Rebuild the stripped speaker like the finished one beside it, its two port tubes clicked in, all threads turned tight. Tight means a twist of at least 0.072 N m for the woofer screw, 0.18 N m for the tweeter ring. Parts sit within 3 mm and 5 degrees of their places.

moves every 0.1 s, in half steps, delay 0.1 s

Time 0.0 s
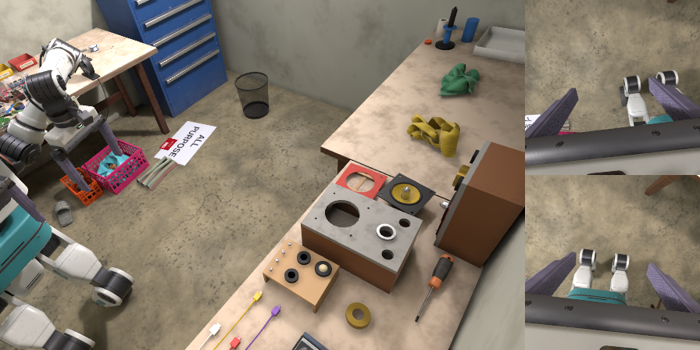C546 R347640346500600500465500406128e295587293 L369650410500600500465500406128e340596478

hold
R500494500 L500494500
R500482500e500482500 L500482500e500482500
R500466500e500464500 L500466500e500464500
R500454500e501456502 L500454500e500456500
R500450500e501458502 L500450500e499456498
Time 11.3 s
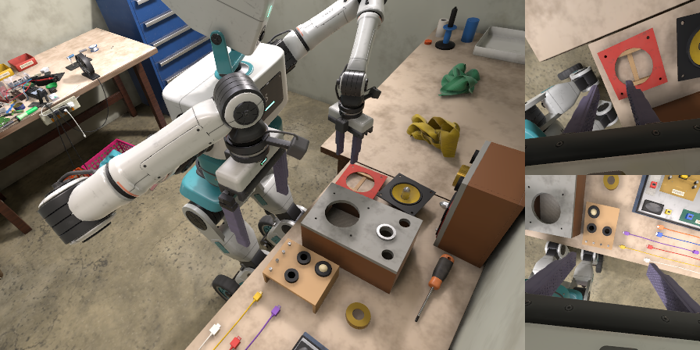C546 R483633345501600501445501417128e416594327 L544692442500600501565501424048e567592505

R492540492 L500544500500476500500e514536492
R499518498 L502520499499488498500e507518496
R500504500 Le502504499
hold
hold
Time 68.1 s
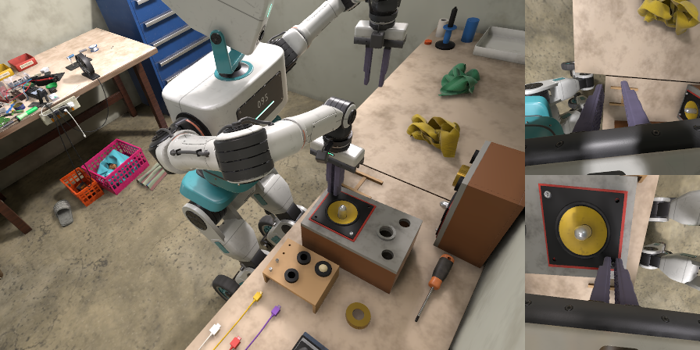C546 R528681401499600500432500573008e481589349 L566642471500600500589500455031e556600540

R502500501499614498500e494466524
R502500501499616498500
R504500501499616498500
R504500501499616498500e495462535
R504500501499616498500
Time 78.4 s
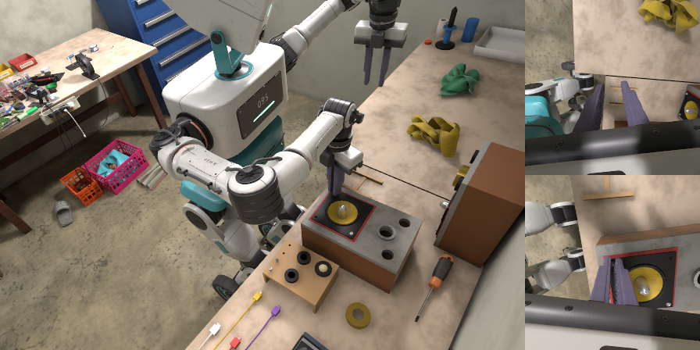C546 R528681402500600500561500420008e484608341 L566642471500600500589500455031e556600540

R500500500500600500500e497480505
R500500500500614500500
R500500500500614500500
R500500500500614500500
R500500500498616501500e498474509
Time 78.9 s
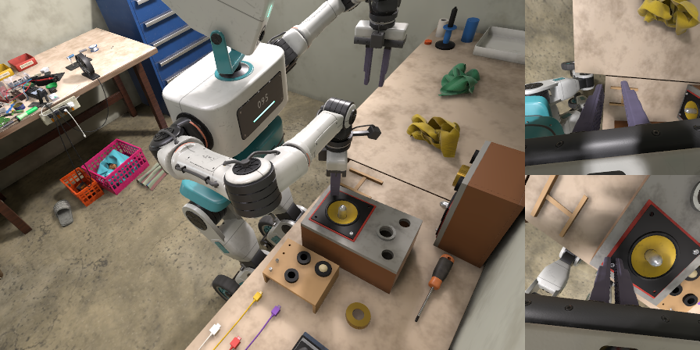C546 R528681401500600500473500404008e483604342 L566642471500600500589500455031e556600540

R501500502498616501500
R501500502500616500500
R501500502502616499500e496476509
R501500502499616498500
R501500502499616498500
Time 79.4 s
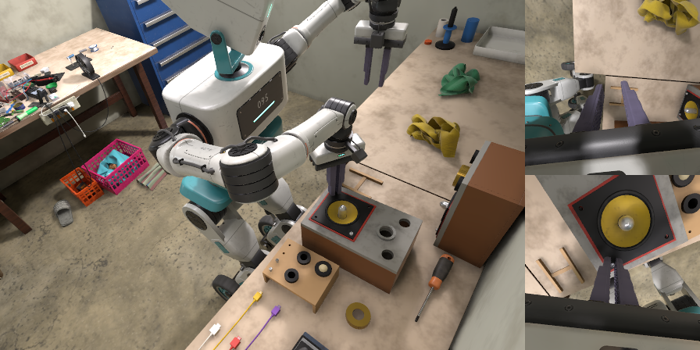C546 R528681401499600500402499482008e482597345 L566642471500600500589500455031e556600540

R501500504502614499500
R503500503502614499500e495472514
R503500503499616498500
R503500503499616498500
R502500501499616498500
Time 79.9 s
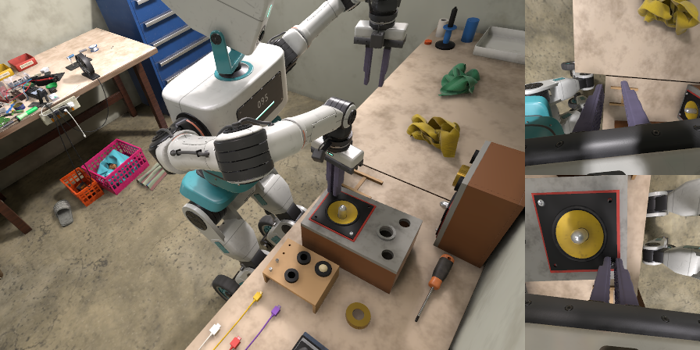C546 R528681401499600499440500580008e481590348 L566642471500600500589500455031e556600540

R502500501501616498500e493466522
R504500501499616498500
R504500501499616498500
R504498501499616498500
R504498501499614498500e493462535
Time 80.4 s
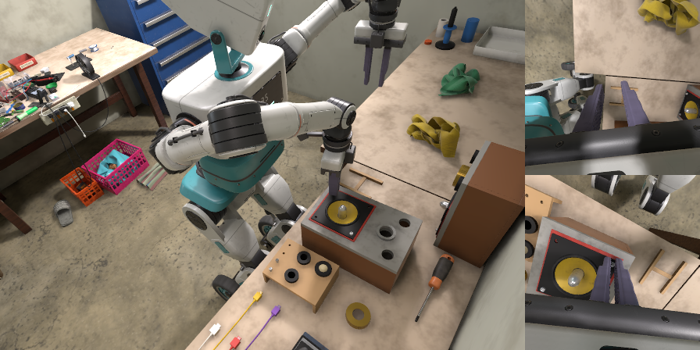C546 R528681402500600500546500589008e480582354 L566642471500600500589500455031e556600540

R504498499500614500500
R502498499500616500500
R502498499498616499500
R502498499498616501500
R502498499498608501510
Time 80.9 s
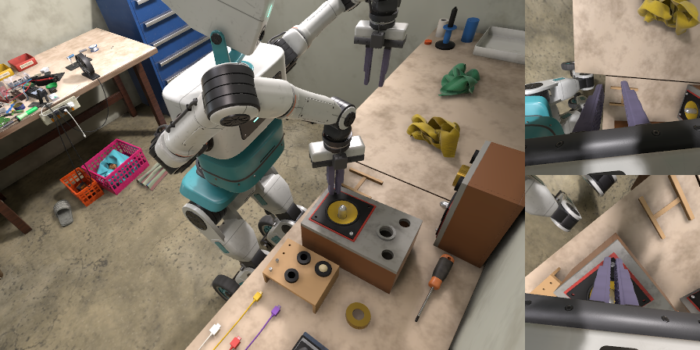C546 R528681402500600500600500498008e478572364 L566642471500600500589500455031e556600540

R502498499498566501500
hold
hold
hold
R498500501500500500500
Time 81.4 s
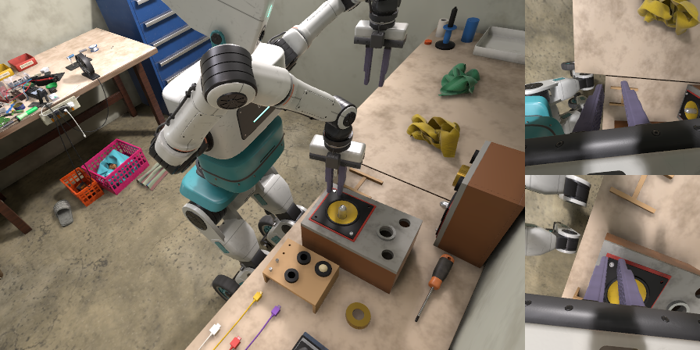C546 R529681402500600500591500459018e477568371 L566642471500600500589500455031e556600540

hold
hold
hold
R499486498500494500500
R494472491500482500500
R472470472500452500500
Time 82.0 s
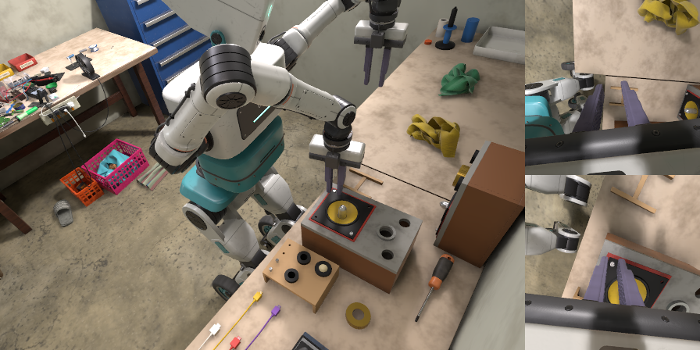C546 R528680402500600500592500460018e476568370 L567642471500600500589500455031e556600540

R448476452500420500500
R434484437500402500500
R428494430500392500500
R425502429501388502500
R425506427499388502500e415540419
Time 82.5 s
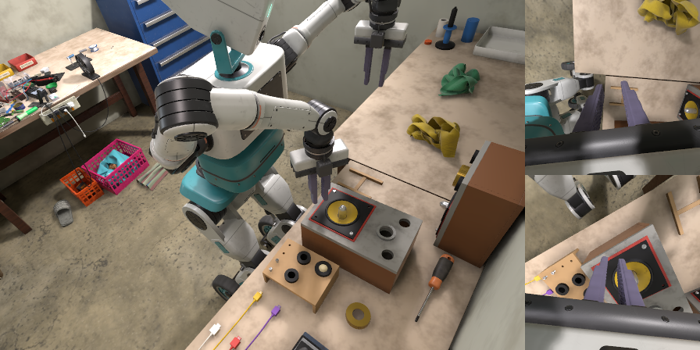C546 R514674388501600500594499534018e460570350 L566642471500600500589500455031e556600540

R425510429498390501500e411554422
R425518429498390501500e406578419
R428530430499388502500e408598425
R434542437499390502500e413598444
R447558450498396501500e432592462
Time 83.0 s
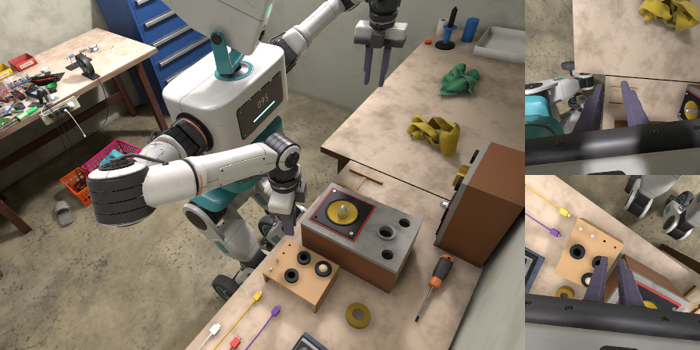C546 R494679368500600500514499599018e434589327 L566642471500600500589500455031e556601540

R464564464498406501500e457574476
R480554480499432502500
R492536492501458502500
R498516499500480500500
Re499506498
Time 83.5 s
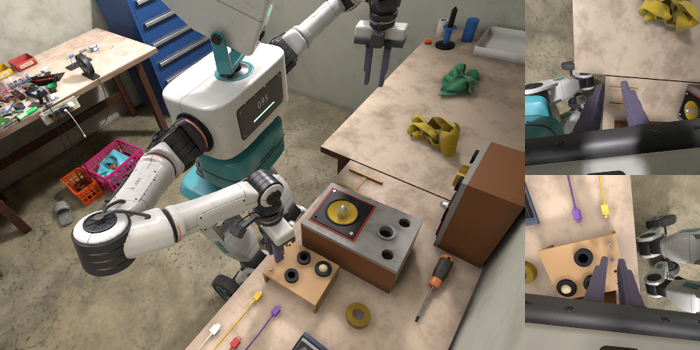C546 R485693360500600500443500582018e423606321 L567642471500600500589500455031e556601540

hold
hold
R502510499
R502520499
R500524500
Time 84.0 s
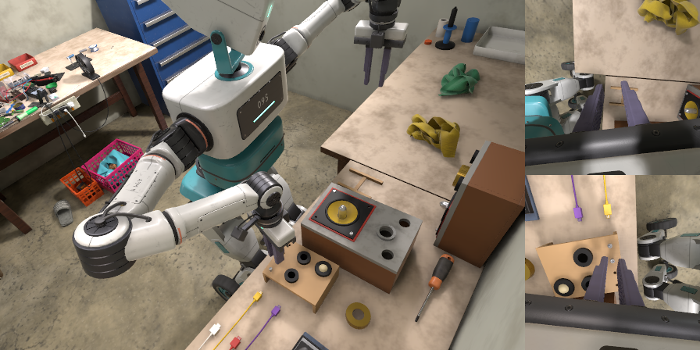C546 R485694360500600500441500581018e423607321 L566642471500600500589500455031e556600540

R500520500e508516498
R500512500e506514498
R500504500e498506499
hold
R500500500500500500482
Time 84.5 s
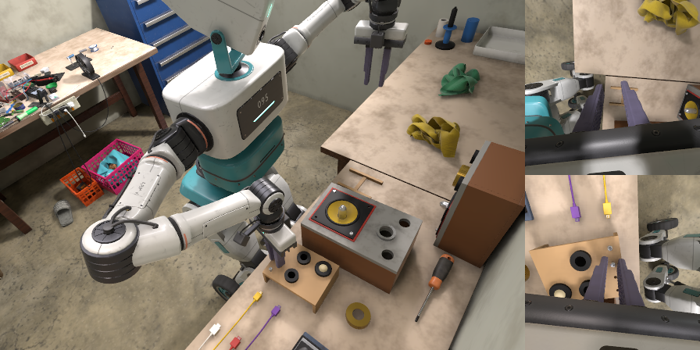C546 R485699360500600500442500581018e425610320 L566642471500600500589500455031e556600540

hold
hold
hold
hold
hold
R500484500500498500500
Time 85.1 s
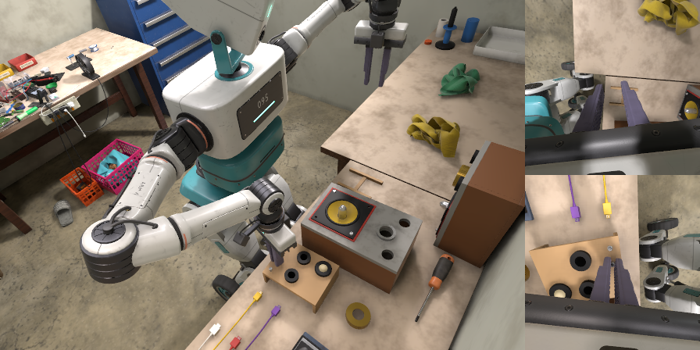C546 R485698360500600500442500581008e425610320 L566642471500600500589500455031e556600540

R501464502500490500500
R507442504500460500500
R518424506500428500500
R539416515501408502500
R560418525501396502500e568448513
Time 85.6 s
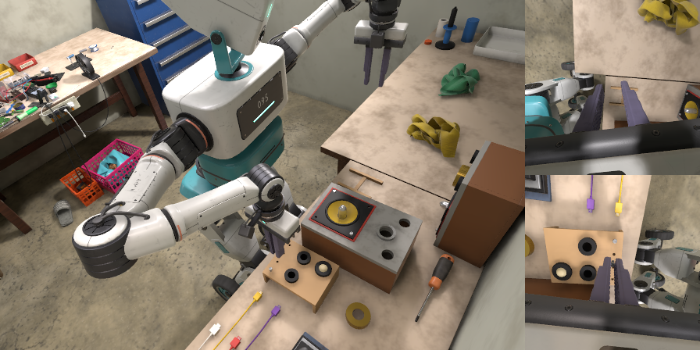C546 R487686360501600500420500560008e424606321 L566642471500600500589500455031e556600540

R581432534500392500500e588450518
R593450540500392500500e601464523
R600468542500392500500e606482526
R604478543501390498500e605496530
R604488543501390498500e602506535
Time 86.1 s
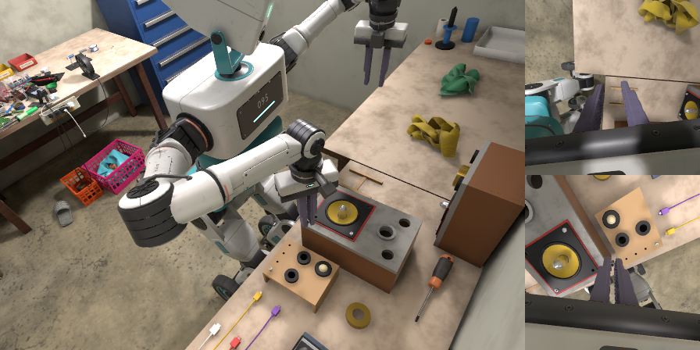C546 R509669370499600500407499463008e449595326 L566642471500600500589500455031e556600540

R606496542499392498500e600512542
R606504542499392498500e598520549
R604512541501392498500e590526551
R592526536501402498500
R571536527499416496500
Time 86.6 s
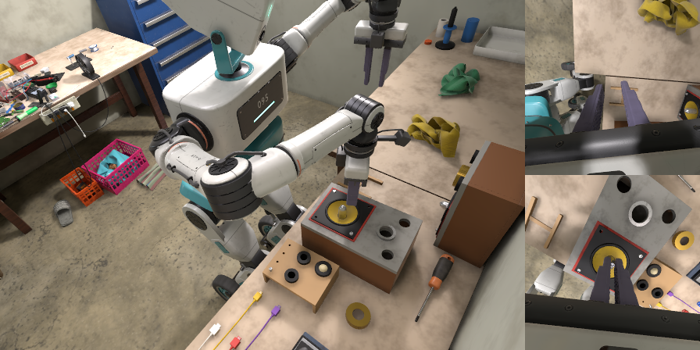C546 R538668382499600501486500401008e477599339 L567642471500600500589500455031e556600540

R543538514499442496500
R518532504499468496500
R504520499499486498500
hold
hold
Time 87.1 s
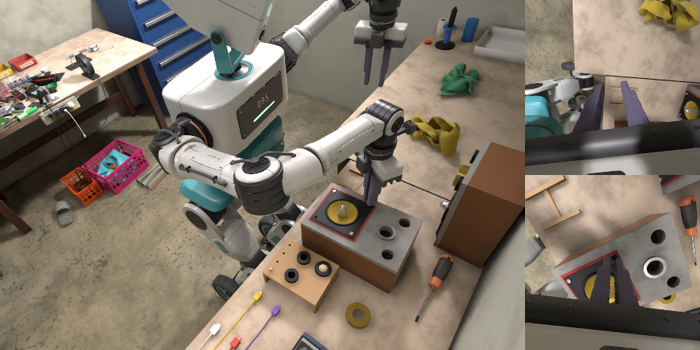C546 R549677387500600500533500406008e486606345 L566642471500600500589500455031e556600540

R499500498
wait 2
R500502500
R499504498
R498506499
R498508499
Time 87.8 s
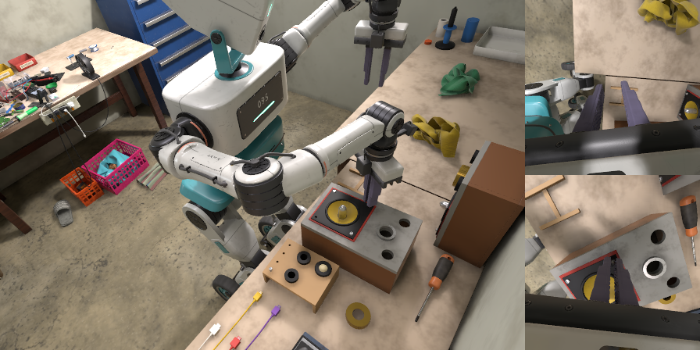C546 R549677386500600500533500406008e486607345 L566642471500600500589500455031e556600540

R500508500
R501506502
R501504502
R500504500
R500506500
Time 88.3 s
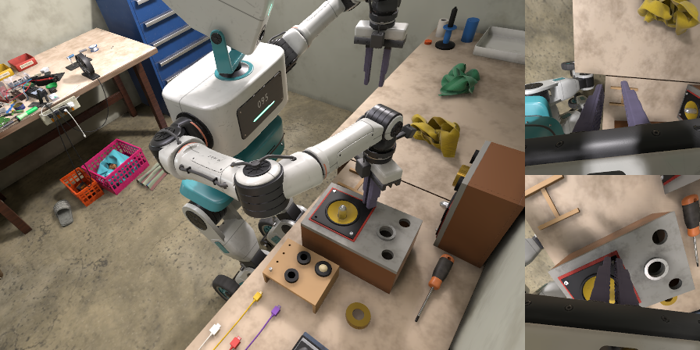C546 R549679386500600500533500406008e486608344 L566642471500600500589500455031e556600540

R500510500
R500512500
R500512500
R500510500
R500500500
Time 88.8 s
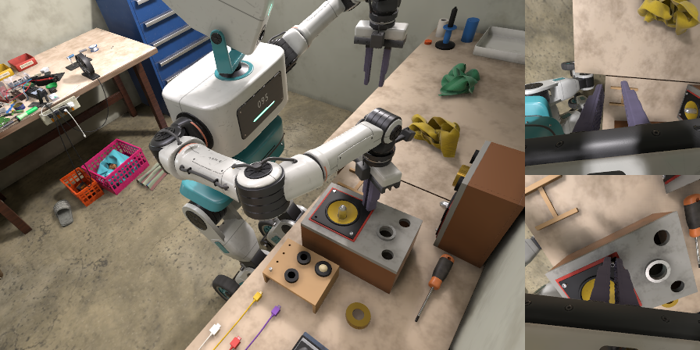C546 R549681386500600500533500406008e486609344 L566642471500600500589500455031e556600540

hold
hold
hold
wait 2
R500500500500550500500
R500500500500600500500
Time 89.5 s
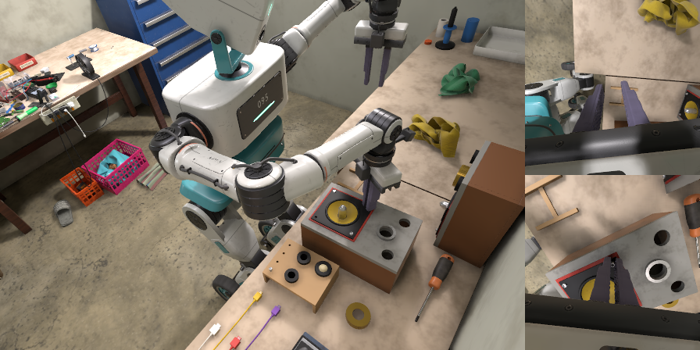C546 R549681386500600500533500406008e486609344 L566642471500600500589500455031e556600540

R500500500500614500500
R500500500500614500500e500482506
R500500500500614500500
R502500499500616500500
R502500499500616500500
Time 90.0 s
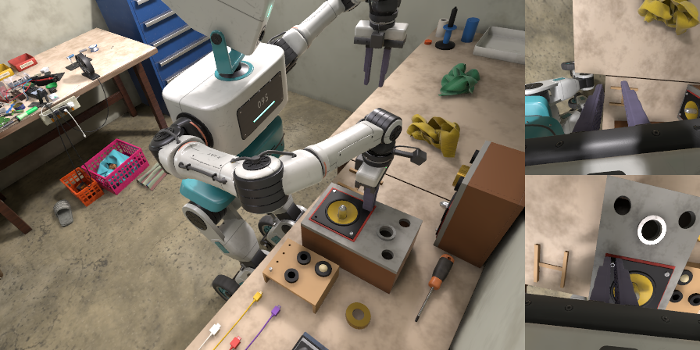C546 R549681386500600500436500423008e486605345 L566642471500600500589500455031e556600540

R502500499500616500500e500482506
R502500499500616500500
R502500499500616500500
R502500499500616500500e499478511
R502500499500616500500
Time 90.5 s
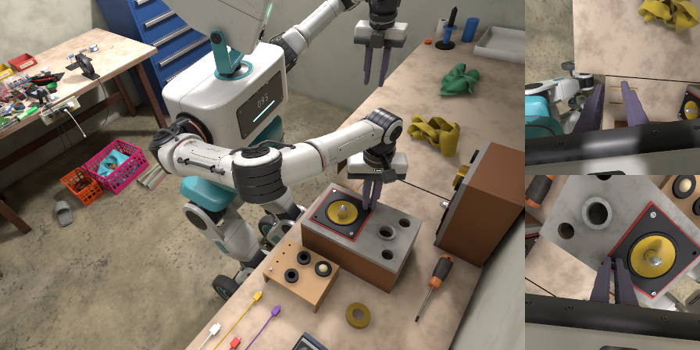C546 R549681386500600500403500524008e486601347 L566642471500600500589500455031e556600540

R502500499498616501500
R502500499498616501500
R502500499499616498500
R502500499499616498500e498472515
R502500499498616501500
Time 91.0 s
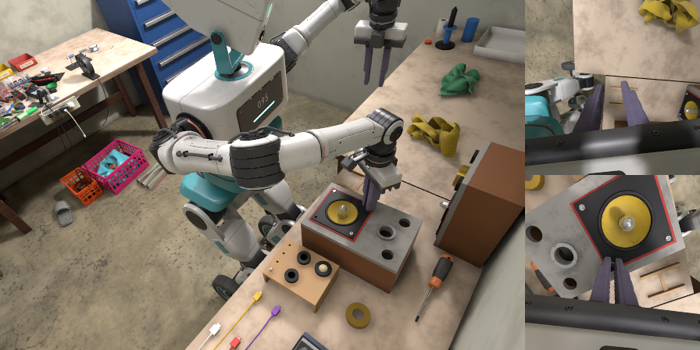C546 R549681386500600500479499598008e486595350 L566642471500600500589500455031e556600540

R502500499498616501500
R502500499499616498500
R502500499498616499500
R502500499498616501500e501468529
R502500499500616500500
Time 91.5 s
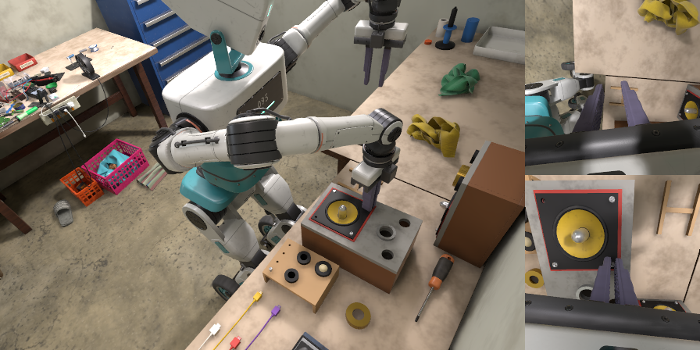C546 R549681386500600500579500562008e485588355 L566642471500600500589500455031e556600540

R502500499500616500500
R502500499498616501510
R502500499498616501507
R502500499500600500500
R502500499500518500500
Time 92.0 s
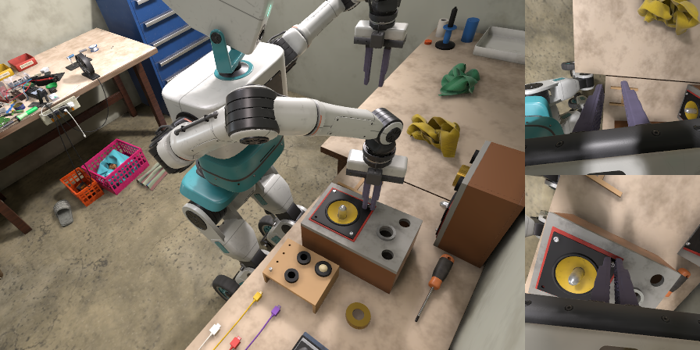C546 R549681386500600500590500456008e486581363 L566642471500600500589500455031e556600540

R498500501500428500500e498524469
R498500501500390500500
R499500498500384500500
R500500500500384500500
R500500500500384500500
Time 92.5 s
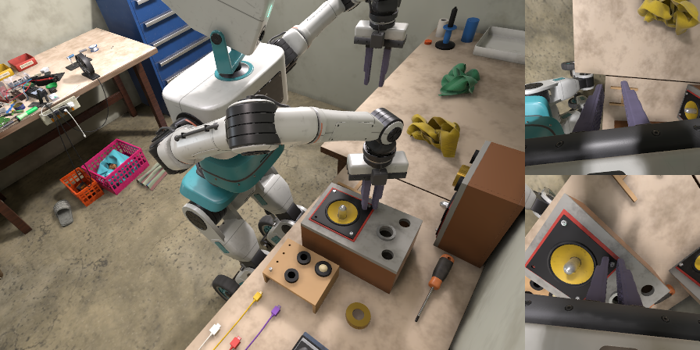C546 R549681386500600500600500507015e485585357 L566642471500600500589500455031e556600540

R500500500500384500500
R500500500500384500500
R500502500500384500500
R500502500500384500500
R500500500502384499500
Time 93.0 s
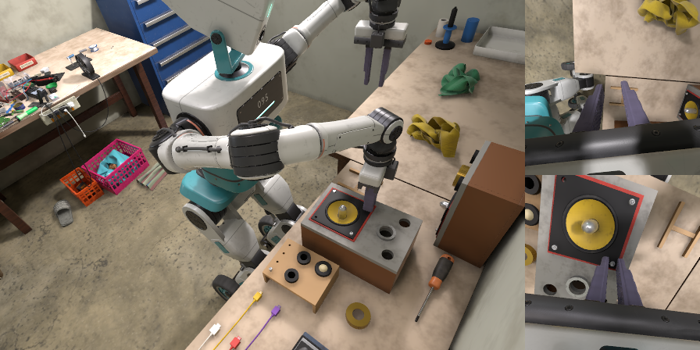C546 R549681386500600500538500593015e486593351 L566642471500600500589500455031e556600540

R500500500502384499500e499516488
R500500500500386500500
R500500500500386500500
R500500500500384500500
R500500500500384500500
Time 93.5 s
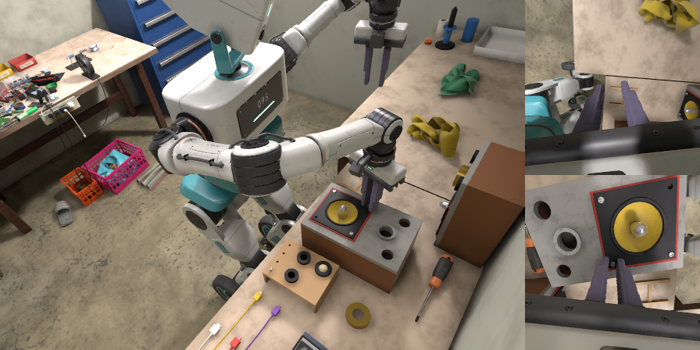C546 R549681386500600500434500575015e486599348 L566642471500600500589500455031e556600540

R500500500500384500500
R500500500500384500500
R500500500500384500500e501512496
R500500500500384500500
R500500500500384500500
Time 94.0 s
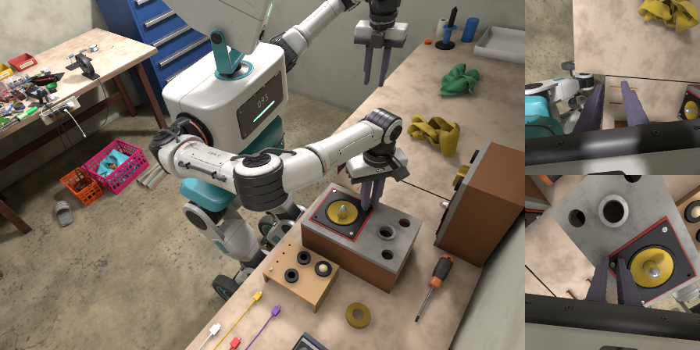C546 R549681386500600500404500473015e486605345 L566642471500600500589500455031e556600540

R500502500500384500500
R500502500500384500500
R500500500500384500500e502508499
R500500500498384501500
R501500502498392501485
